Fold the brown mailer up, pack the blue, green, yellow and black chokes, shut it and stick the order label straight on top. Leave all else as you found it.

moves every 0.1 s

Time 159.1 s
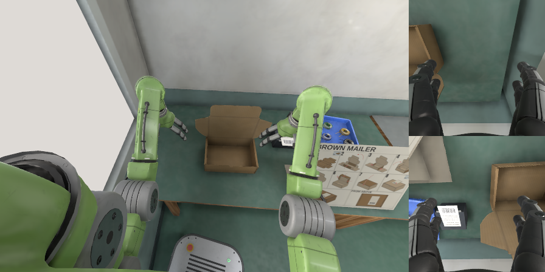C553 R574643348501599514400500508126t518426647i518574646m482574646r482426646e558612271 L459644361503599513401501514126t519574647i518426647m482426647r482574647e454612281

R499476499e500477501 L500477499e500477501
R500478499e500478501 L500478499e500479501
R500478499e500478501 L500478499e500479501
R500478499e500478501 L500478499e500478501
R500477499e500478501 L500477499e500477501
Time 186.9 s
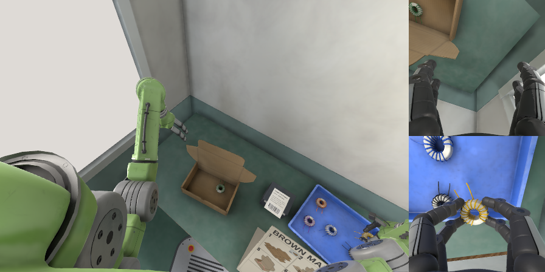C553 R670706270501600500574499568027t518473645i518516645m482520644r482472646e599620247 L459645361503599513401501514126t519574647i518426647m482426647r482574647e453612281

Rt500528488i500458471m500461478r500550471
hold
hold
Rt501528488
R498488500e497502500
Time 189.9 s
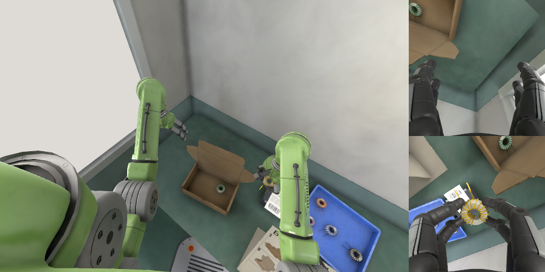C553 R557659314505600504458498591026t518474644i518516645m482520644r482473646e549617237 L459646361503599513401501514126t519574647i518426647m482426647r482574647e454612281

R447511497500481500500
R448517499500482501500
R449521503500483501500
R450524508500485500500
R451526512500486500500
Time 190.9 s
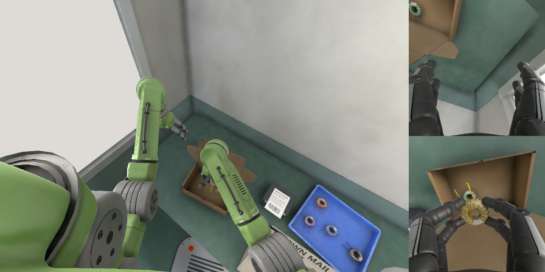C553 R506681323504600506417501556026t518474644i518516645m482520644r482473646e538625251 L459645361503599513401501514126t519574647i518426647m482426647r482574647e454612281

R461530512501490501500
R473536507501493501500
R485531503501496501500
R494515500
R499503499
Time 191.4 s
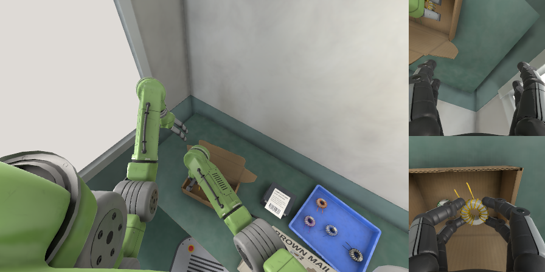C553 R493696327504600506412500547026t518474644i518516645m482520644r482473646e532628257 L459645361503599513401501514126t519574647i518426647m482426647r482574647e455612281

Rt501525490i499461475m499465482r499547473
Rt501519494i499468483m499473489r499540480
Rt501517495i499469484m499475490r499538482
Ri499469484m499474490r499538482
R502500499i499468483m499474489r499538481
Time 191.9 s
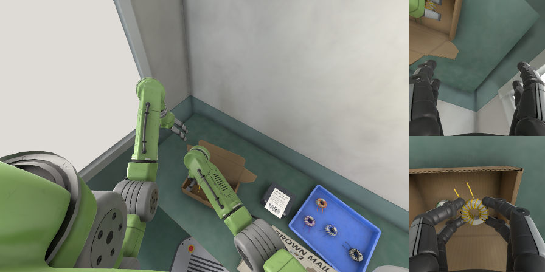C553 R493696327503600507412500547027t518474645i518516645m482520644r482473646e532628258 L459645361503599513401501514126t519574647i518426647m482426647r482574647e454612281

hold
hold
hold
R500516498
R499533497
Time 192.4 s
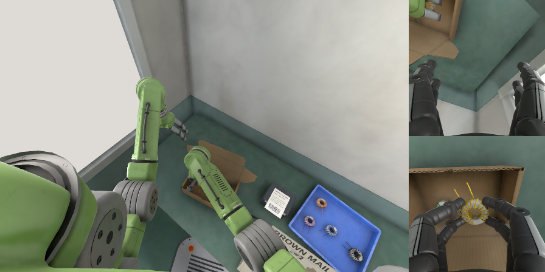C553 R494696328503600507412499547027t518474645i518516645m482520644r482473646e532628258 L459645361503599513401501514126t519574647i518426647m482426647r482574647e454612281

R499539497t500519493i499466481m499471487r499541479
R499534498500500500500t500523492i499462477m499467484r499545476
R500528498t501526489i499459473m499463480r499548471
R501522498t501521492i499466480m499469485r499540480
R501513498t500507498i500487495m500489497r500515496
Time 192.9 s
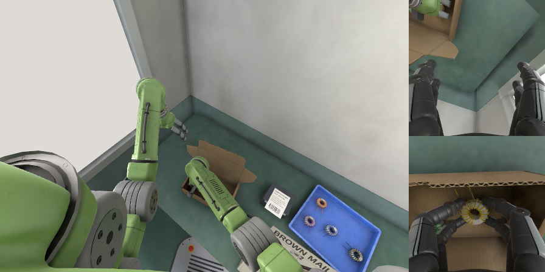C553 R493714327503600506412500547026t518474645i518516645m482520644r482473646e530632260 L459645361503599513401501514126t519574647i518426647m482426647r482574647e454612281

R501506498t500499500i500501500m500501500r500499500
Rt500498500i500501500m500501500r500499500
Rt500498500i500502500m500501500r500499500
Rm500501500
Rt500498501
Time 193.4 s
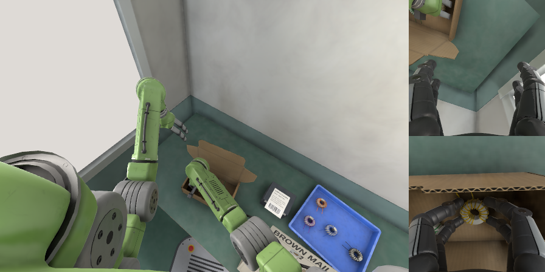C553 R493717327503600506412500547031t518472644i518519646m482523645r482470647e530632260 L459645361503599513401501514126t519574647i518426647m482426647r482574647e454612281

R501498499t500500501i500499500m500499500r500502500
R500483498m500498499r500502499
R499467497t499500500r500503499
R499459496i500498499
R499458495t499497500i500501500m500501500r500500499
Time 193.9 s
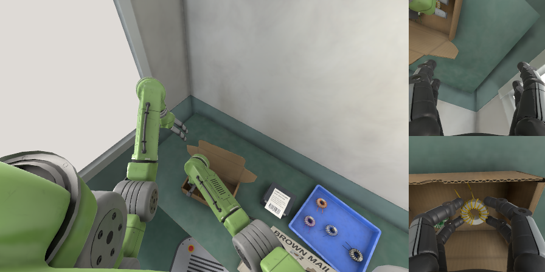C553 R493706326503600507412500547031t518472645i518519646m482523645r482470647e532630257 L459645361503599513401501514126t519574647i518426647m482426647r482574647e454612281

R499457496t500493501i500509500m500508501r500498499
R499459497t500491501i500516500m500511501r500497499
R499474498t501494501i500515500m500509501r500497500
Rt501500501i500508500m500505501r500499501
Rt501504501i500502501
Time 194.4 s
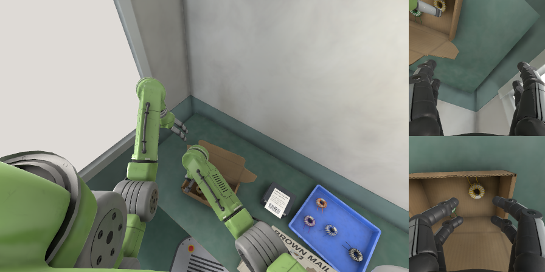C553 R492691325503600507412500547054t518463646i518534646m482533646r482467646e532626256 L459645361503599513401501514126t519574647i518426647m482426647r482574647e454612281

R500499499
Rt500502500 B500501499
Ri500499500 B500508494
B501521486
B501534479
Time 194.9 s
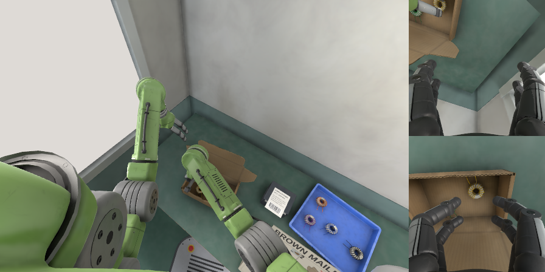C553 R491691325503600507412499547050t519467647i518533647m482534646r482467647e530626257 L458645361502599513401500514126t519574647i518426647m482426647r482574647e452612282

B501539476
B501534479
B501521487
hold
hold
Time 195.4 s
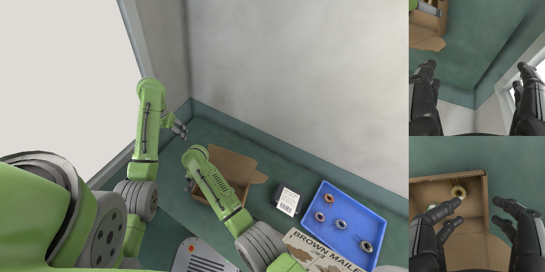C554 R495691324504600506412501547050t519467647i518533647m482534646r482467647e537626254 L461646360504599513401502514126t519574647i518426647m482426647r482574647e460611279

hold
R504499497
hold
hold
hold
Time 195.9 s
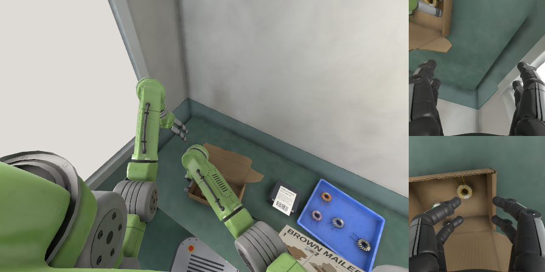C553 R492691325503600506412500547050t519467647i518533647m482533646r482467647e531626256 L459645361503599513401501514126t519574647i518426647m482426647r482574647e453612281

hold
hold
hold
R521486495500504500500
R537474493500508500500
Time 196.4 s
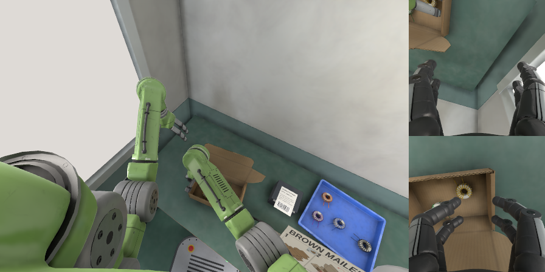C553 R495689324503600506413500548050t519467647i518533647m482534646r482467647e533626255 L459645361503599513401501514126t519574647i518426647m482426647r482574647e454612281

R546469490500510501500
R547470488500511500500
R548472486500512500500 L500499499
R548474484499512500500
R548474483499512500500
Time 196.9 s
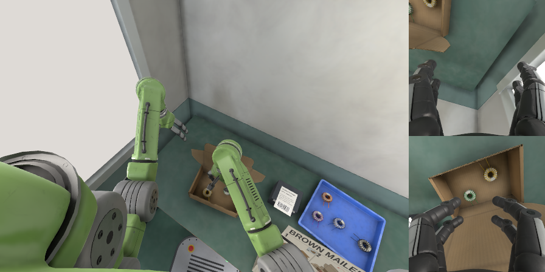C553 R519674318503600506424498565050t519467647i518533647m482533646r482467647e544622243 L459645361503599513401501514126t519574647i518426647m482426647r482574647e454612281

R548472484499513500500
R548470487499514500500e508491486
R547470490499515499500e505495493
R548472494499517499500e503496499
R550476499499518500500e503492505
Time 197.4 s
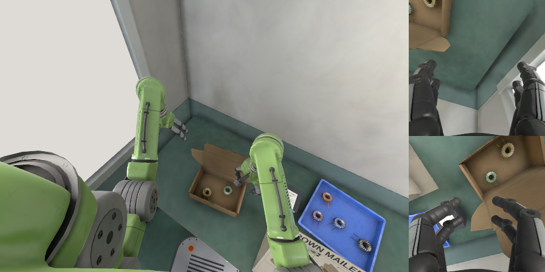C553 R544659313503600505443498582050t519467647i518533647m482533646r482467647e548618236 L459645361503599513401501514126t519574647i518426647m482426647r482574647e454611281

R552489505499518500500e504493511
R554502509499518500500
R554512506500518500500
R553516500500518500500
R552518493500517499500
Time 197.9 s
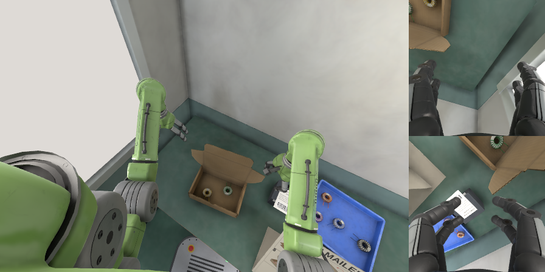C553 R571661315502600503473498596050t519467647i518533647m482533646r482467647e551619242 L459646361503599513401501514126t519574647i518426647m482426647r482574647e454612281

R552518488500517499500
R552518488501517500500
R553518490501516500500
R553517490500515499500
R553517488500515499500
